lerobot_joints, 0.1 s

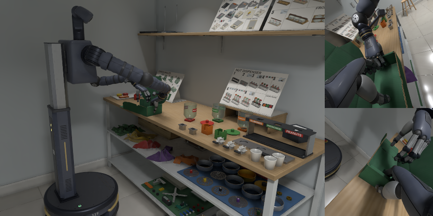R joints 61 29 -83 58 111 -61 -84, 563 -132 812, 0 0 -100, -14 99 0, 7, tips 16 53 121, 21 74 126, 4 74 125, -12 74 122, -28 81 109. L joints 37 20 -48 91 55 -61 -19, 530 -5 880, 3 -10 -99, -44 89 -11, 75, tips 15 -2 125, 21 -92 125, 4 -92 125, -12 -92 122, -27 -94 108. Torso joints 756. Base. Camera -497 -1687 1354, 57 78 -26, 81 -58 2
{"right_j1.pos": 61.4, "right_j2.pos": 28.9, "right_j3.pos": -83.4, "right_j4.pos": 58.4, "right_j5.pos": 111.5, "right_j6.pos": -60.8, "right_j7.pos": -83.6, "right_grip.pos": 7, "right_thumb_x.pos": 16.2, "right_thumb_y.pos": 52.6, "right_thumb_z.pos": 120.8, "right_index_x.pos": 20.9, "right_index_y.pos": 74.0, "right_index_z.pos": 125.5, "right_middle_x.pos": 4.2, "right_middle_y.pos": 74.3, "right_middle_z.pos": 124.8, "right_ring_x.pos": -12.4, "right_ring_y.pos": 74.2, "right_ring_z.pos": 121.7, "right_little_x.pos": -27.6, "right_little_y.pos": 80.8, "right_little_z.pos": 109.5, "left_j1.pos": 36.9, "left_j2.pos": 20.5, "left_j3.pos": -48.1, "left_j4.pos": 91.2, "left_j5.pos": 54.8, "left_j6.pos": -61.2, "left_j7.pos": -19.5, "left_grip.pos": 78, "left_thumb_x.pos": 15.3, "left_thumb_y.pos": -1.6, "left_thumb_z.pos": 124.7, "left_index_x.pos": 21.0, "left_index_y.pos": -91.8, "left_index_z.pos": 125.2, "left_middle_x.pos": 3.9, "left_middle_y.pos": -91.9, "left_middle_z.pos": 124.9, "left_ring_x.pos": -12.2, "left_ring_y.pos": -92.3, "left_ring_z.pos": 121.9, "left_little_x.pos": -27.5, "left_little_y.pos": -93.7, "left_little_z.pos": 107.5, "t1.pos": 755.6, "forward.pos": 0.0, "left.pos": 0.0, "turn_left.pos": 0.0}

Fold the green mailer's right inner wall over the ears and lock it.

{"right_j1.pos": 61.3, "right_j2.pos": 28.9, "right_j3.pos": -83.4, "right_j4.pos": 58.2, "right_j5.pos": 111.4, "right_j6.pos": -60.8, "right_j7.pos": -83.6, "right_grip.pos": 0, "right_thumb_x.pos": 16.4, "right_thumb_y.pos": 54.9, "right_thumb_z.pos": 119.9, "right_index_x.pos": 20.9, "right_index_y.pos": 70.7, "right_index_z.pos": 124.8, "right_middle_x.pos": 4.3, "right_middle_y.pos": 73.3, "right_middle_z.pos": 124.2, "right_ring_x.pos": -12.4, "right_ring_y.pos": 73.2, "right_ring_z.pos": 121.7, "right_little_x.pos": -27.6, "right_little_y.pos": 80.6, "right_little_z.pos": 109.5, "left_j1.pos": 32.8, "left_j2.pos": 18.8, "left_j3.pos": -47.7, "left_j4.pos": 96.2, "left_j5.pos": 43.8, "left_j6.pos": -60.0, "left_j7.pos": -6.3, "left_grip.pos": 79, "left_thumb_x.pos": 15.4, "left_thumb_y.pos": -1.4, "left_thumb_z.pos": 124.7, "left_index_x.pos": 21.0, "left_index_y.pos": -92.1, "left_index_z.pos": 125.2, "left_middle_x.pos": 3.8, "left_middle_y.pos": -92.0, "left_middle_z.pos": 124.8, "left_ring_x.pos": -12.3, "left_ring_y.pos": -92.1, "left_ring_z.pos": 121.9, "left_little_x.pos": -27.4, "left_little_y.pos": -94.1, "left_little_z.pos": 107.8, "t1.pos": 755.5, "forward.pos": 0.0, "left.pos": 0.0, "turn_left.pos": 0.0}
